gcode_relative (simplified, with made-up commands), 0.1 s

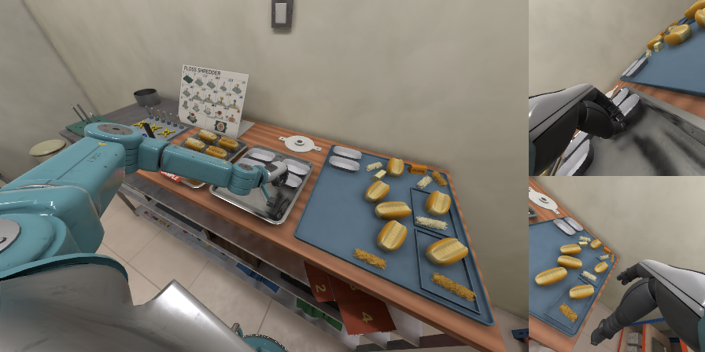R 482 -299 271, 0 0 -100, 100 0 0, 96, tips 15 -12 123, 21 106 124, 4 106 125. L 571 224 31, 37 -5 -93, -92 13 -38, 0, tips 15 -41 124, 21 -55 125, 4 -54 126. Base. Head 32 44. Camera 159 43 494, 61 38 -69, 52 -85 0

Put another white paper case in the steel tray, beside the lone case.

T2 G91 G1 X0.2 Y-0.2 Z-1.3 A0.0 B0.0 C0.0 S0.1
T2 M100 (thumb) 0.0 2.1 0.5
T2 M100 (index) 0.3 -2.0 0.7
T2 M100 (middle) -0.1 -1.8 0.7
